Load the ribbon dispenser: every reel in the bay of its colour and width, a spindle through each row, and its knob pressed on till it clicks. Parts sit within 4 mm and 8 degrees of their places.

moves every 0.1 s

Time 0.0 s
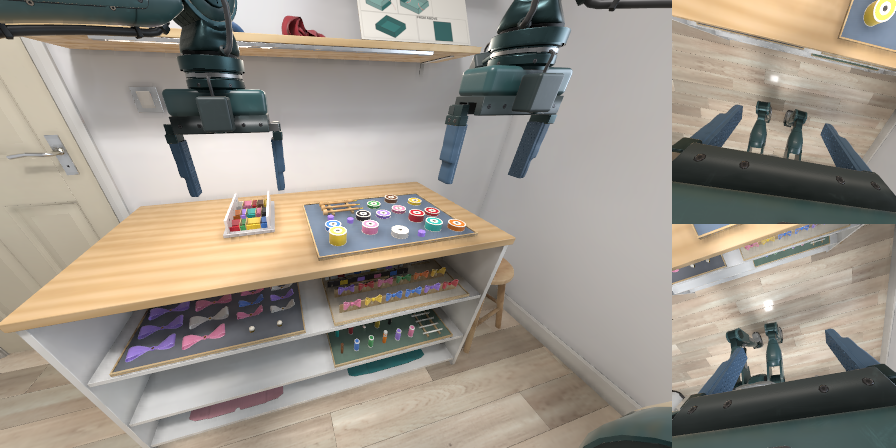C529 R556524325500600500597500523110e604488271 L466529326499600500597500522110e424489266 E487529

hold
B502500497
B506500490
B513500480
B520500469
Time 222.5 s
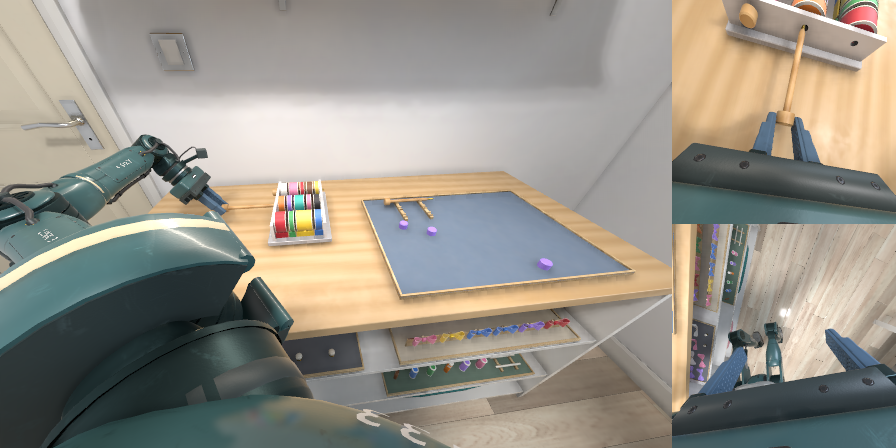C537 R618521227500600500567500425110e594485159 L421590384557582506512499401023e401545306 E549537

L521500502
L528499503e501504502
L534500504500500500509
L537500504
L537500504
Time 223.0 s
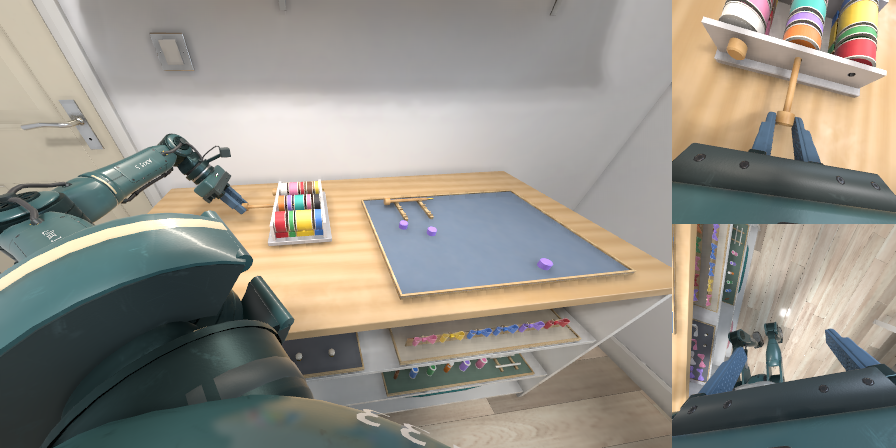C537 R618521227500600500567500425110e594485159 L437590386557582506512499401024e401546307 E549537

L535500504
L531500503
L523500503
L516500502
L512500502
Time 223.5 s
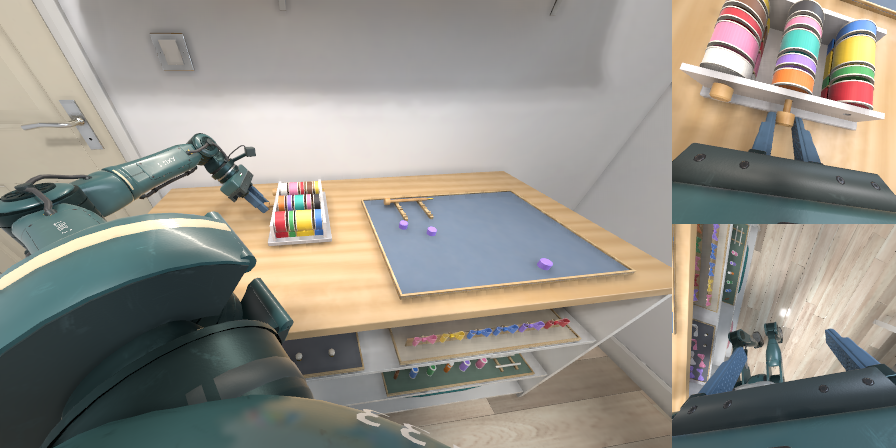C537 R618521227500600500567500425110e594485159 L451590387557582506512499401024e403544311 E549537

L510500502
L506500501
L503500501e501504502
hold
hold
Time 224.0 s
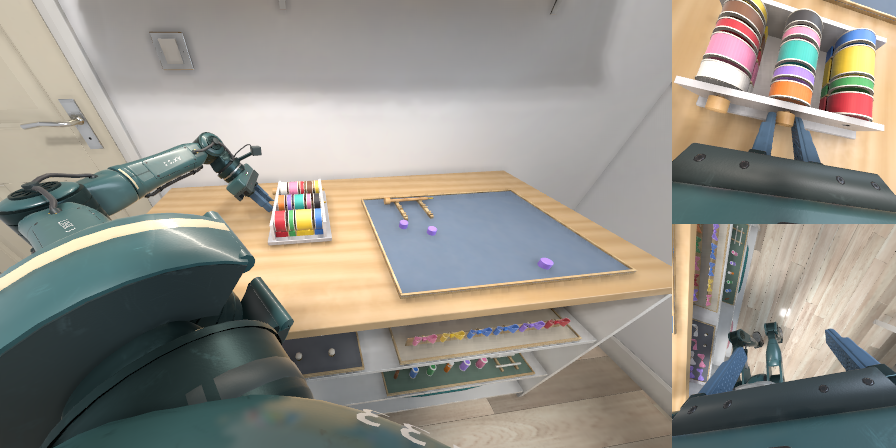C537 R618520227500600500567500425110e594485159 L454590388557582506512499401023e404545312 E549537

hold
hold
L500500500500500500511
hold
L500500500
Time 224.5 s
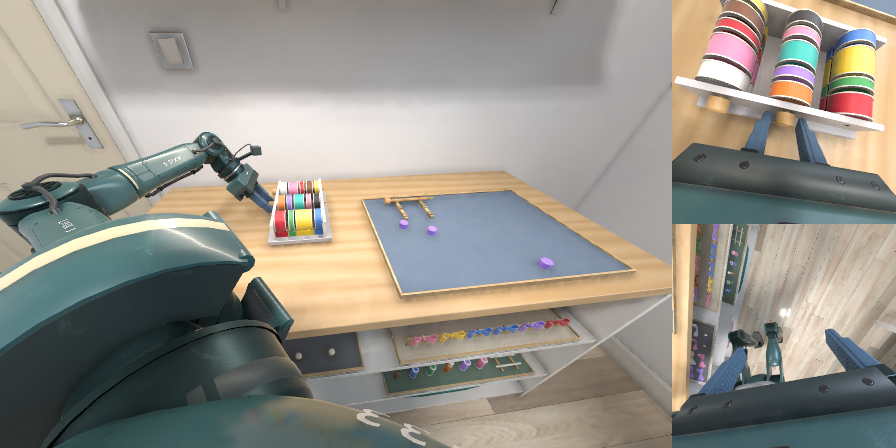C537 R618520227500600500567500425110e594485159 L454590388557582506512499401034e404545312 E549537

hold
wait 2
L494489499500500500497
L492478499
L507475502
L528478505500499500500
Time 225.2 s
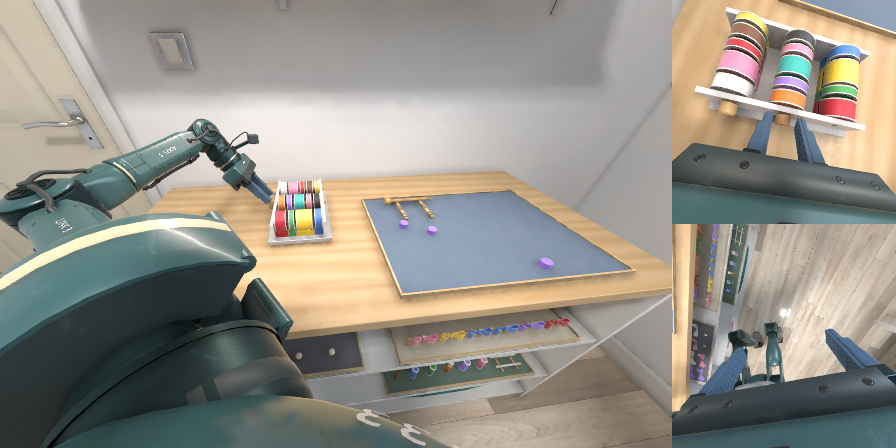C537 R618520227500600500567500425110e594485159 L454582388557582506513499401031e404544312 E549537

L544484508
L551489509
L554494510
L555497510
L555498510500499499500
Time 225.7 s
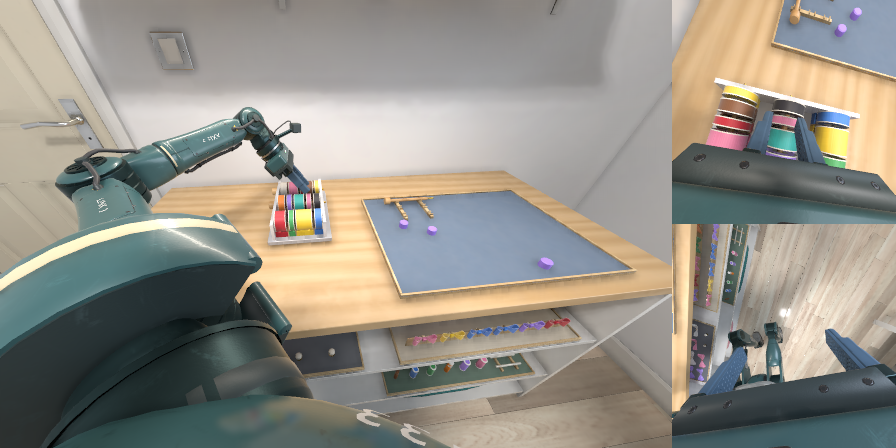C537 R618520227500600500567500425110e594485159 L484577394557582507513499401031e413540325 E549537

L554498510
L553500511
L554501511501499500500
L554502510
Re500500501 L554503510500499500500e538494521
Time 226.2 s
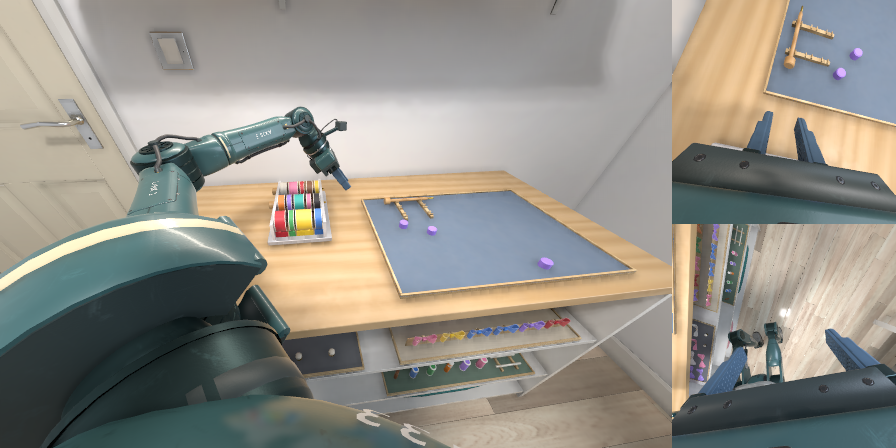C537 R618520227500600500567500425110e594485159 L513577400557582508515499401031e431539338 E549537

L555505510
L553506510
L549509509
L543511508501499500500
L532513506
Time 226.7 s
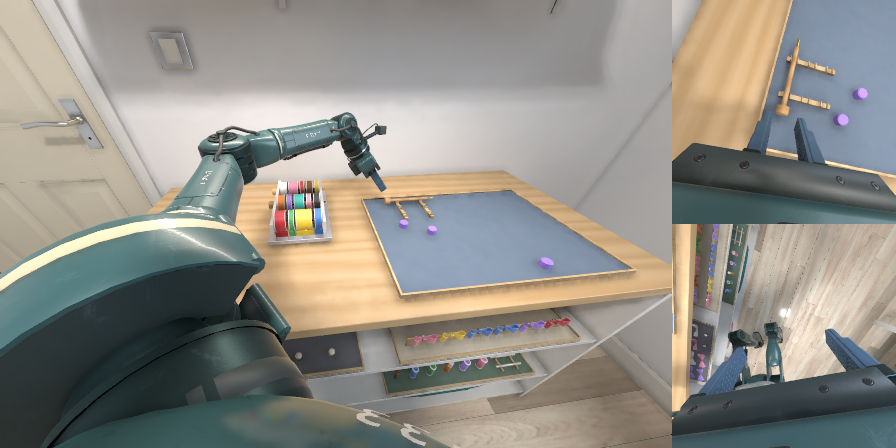C537 R618520227500600500567500425110e594485159 L539581405556582509516499401031e454537347 E549537

L520513504
L508508502
L502503501
hold
hold
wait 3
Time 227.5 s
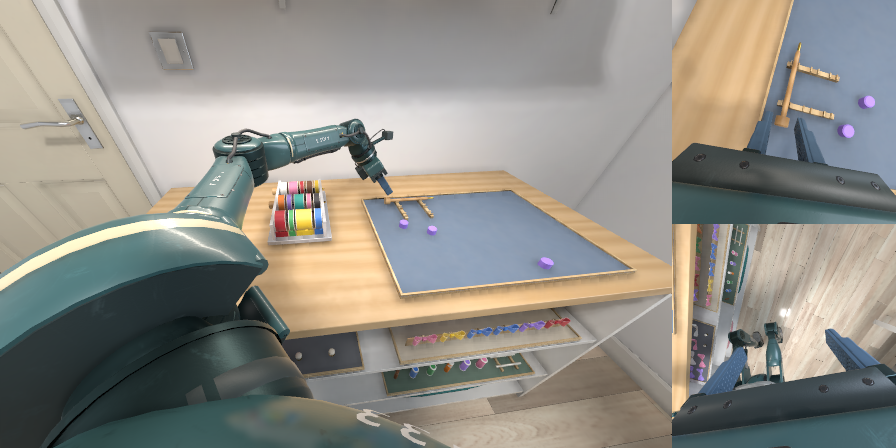C537 R618520227500600500567500425110e594485159 L543584406557582509516500401031e459538348 E549537

L500506500500502500500
L500514499500504500500
L500519499
L500519499
L500516500
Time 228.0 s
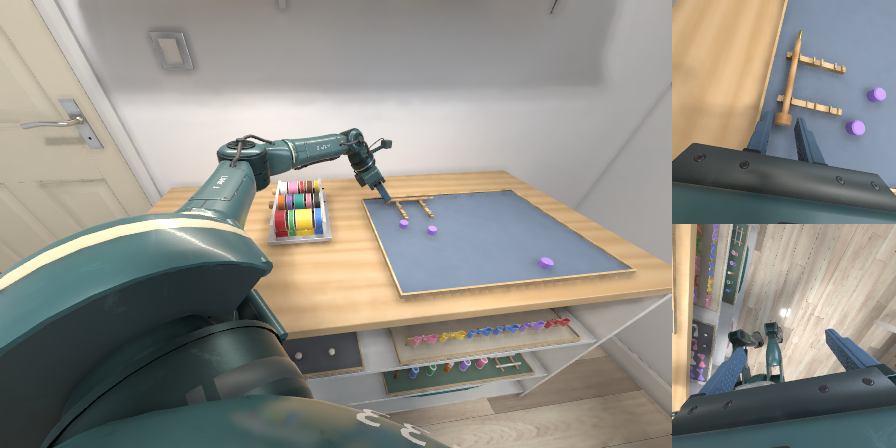C537 R618520227500600500567500425110e594485159 L543592405557582507512500401031e460541348 E549537

L500513500
L500508500
L500504500
hold
hold
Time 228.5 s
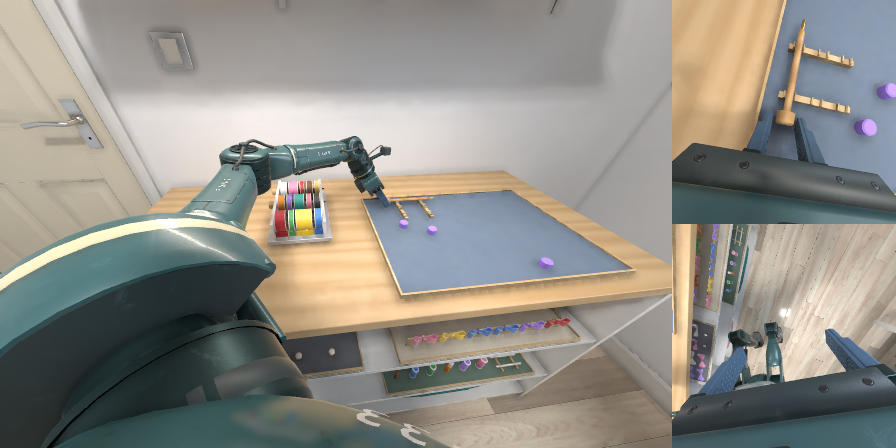C537 R618520227500600500567500425110e594485159 L543595405557582507512500401031e460543348 E549537

L500500500500500500469
hold
hold
hold
hold
hold
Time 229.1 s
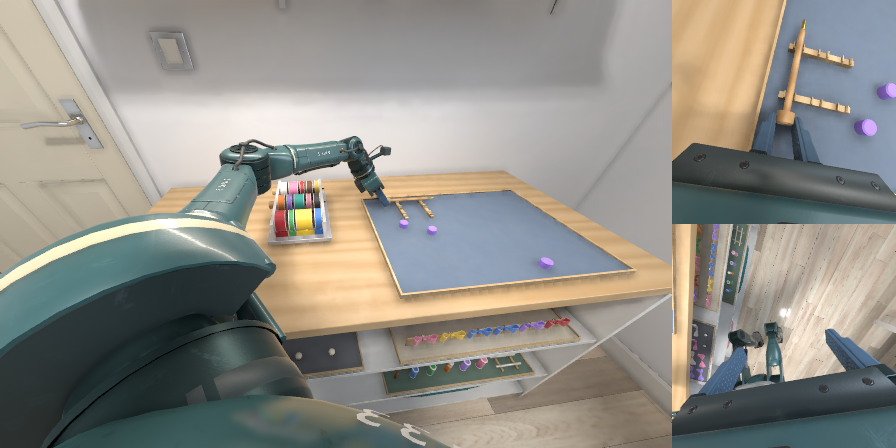C537 R618520227500600500567500425110e594485159 L543596405557582507512500401022e460543348 E549537

L499489500
L497477499
L488468495
L477467491
L466469487
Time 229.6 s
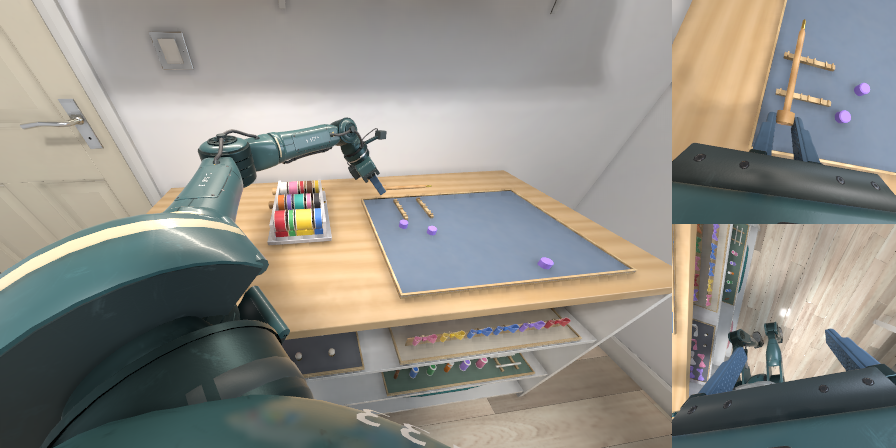C537 R618520227500600500567500425110e594485159 L536582403557582508513500401022e453539347 E549537

L459474484
L455478482
L453482481
L452485481
L452488481
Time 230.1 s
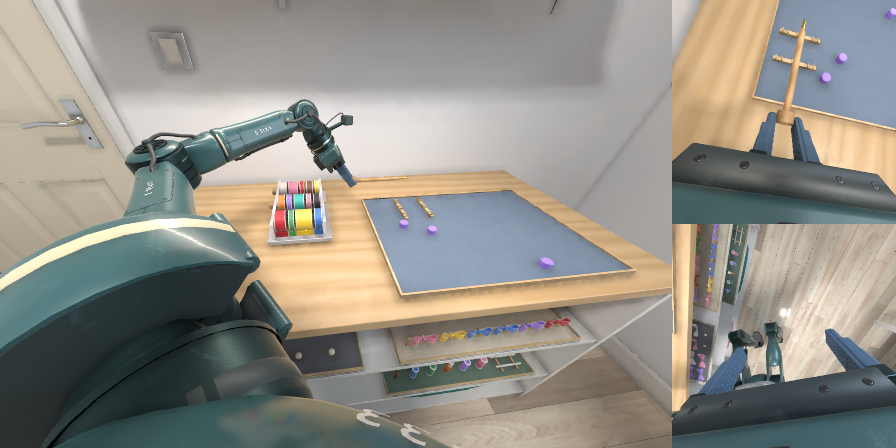C537 R618520227500600500567500425110e594485159 L511572393557582507513500401022e430538337 E549537

L452490481
L451491481
L450491481500501500500
Re500500500 L451493481e472511471
L451494480e474514470
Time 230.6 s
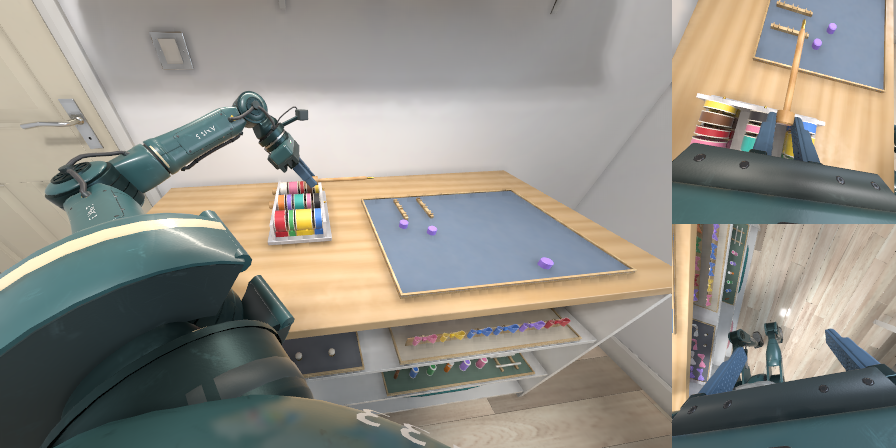C537 R618520227500600500567500425110e594485159 L487567383557582507513500401022e411542322 E549537

L451496480
L450497481
L450498481
L451499481e485511471
L451500481e487511471
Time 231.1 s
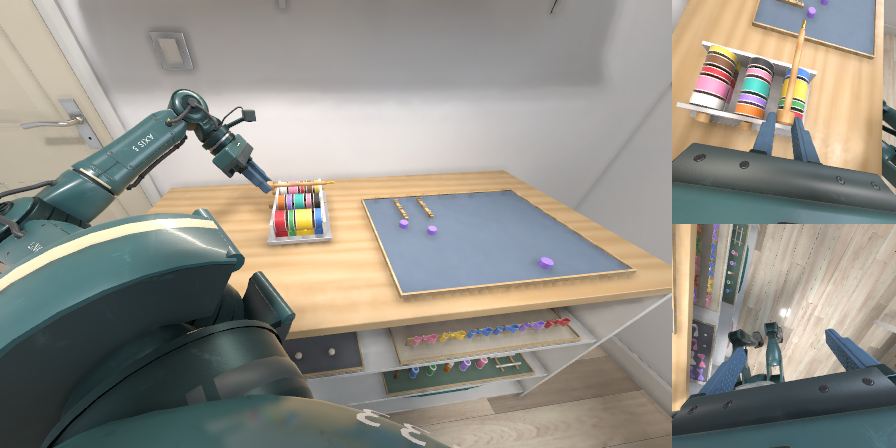C537 R618520227500600500567500425110e594485159 L458566371558581507512500401022e400547305 E549537

L455503482e489507473
L461505484e491506475
L471508489500500501500e495507483
L481509493
L491506497
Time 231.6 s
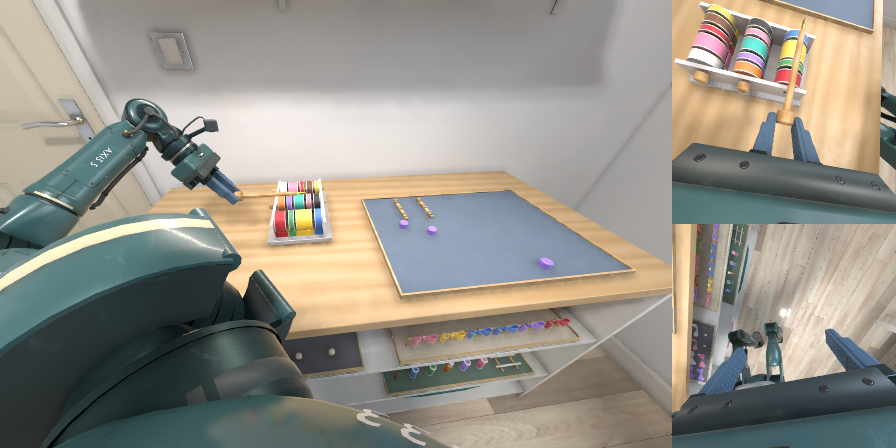C537 R618520227500600500567500425110e594485159 L443569365557582507512500401022e396552293 E549537

L497502499
hold
hold
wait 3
L490500499
L479501498
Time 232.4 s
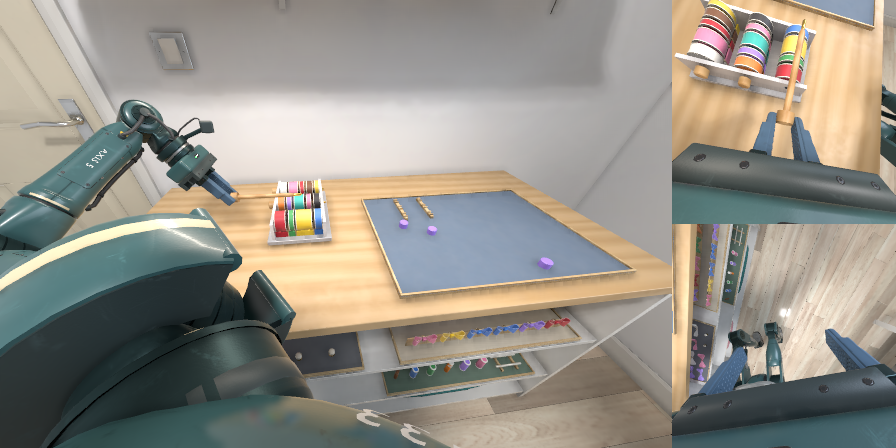C537 R618520227500600500567500425110e594485159 L439569364557582507512500401022e396551292 E549537

L468504497
L461508496
L458515497e496493488
L460523497
L471531498
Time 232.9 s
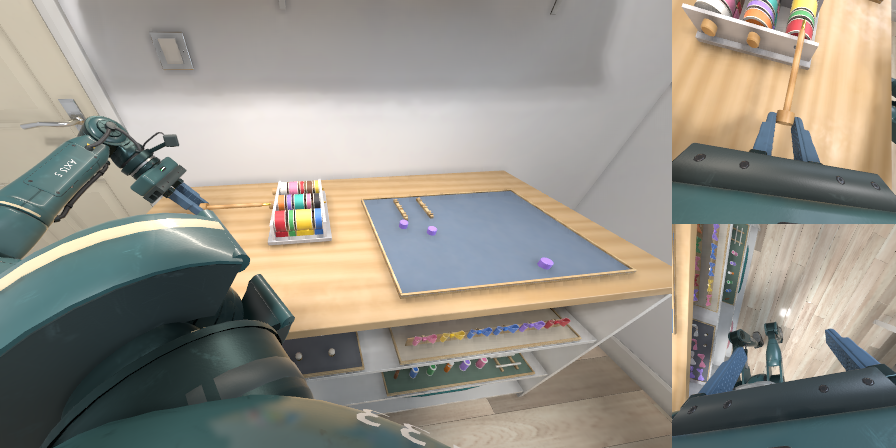C537 R618520227500600500567500425110e594485159 L419578362557582506512499401022e394550287 E549537

L483534499499500501500
L493529500
L499521501e501508498
L504512501
L508504501
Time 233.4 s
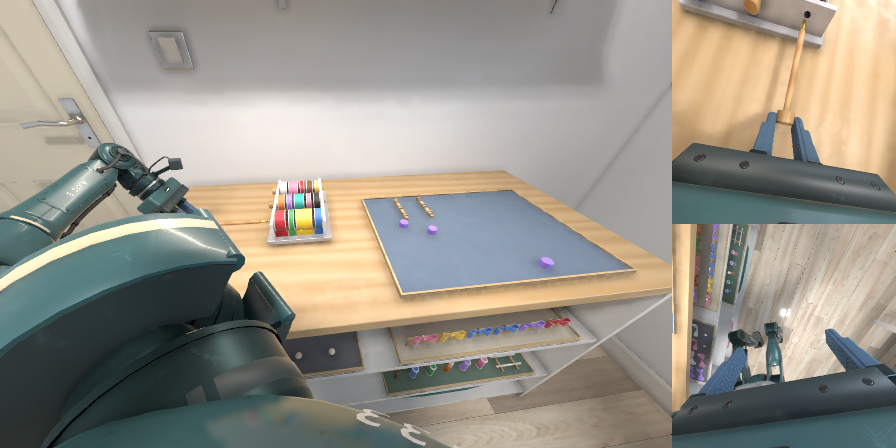C537 R618520227500600500567500425110e594485159 L417589362557582506512499401022e394553285 E549537

L509500500
L509500501
L509500501
L508499501
L505499500
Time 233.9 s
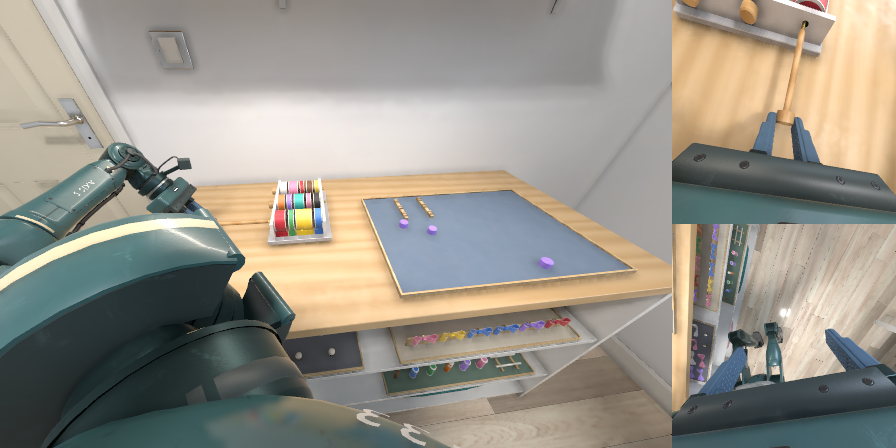C537 R618520227500600500567500425110e594485159 L421589363557582506512499401022e394553285 E549537

L503500500
hold
hold
hold
L503500501500500499509
L506500501
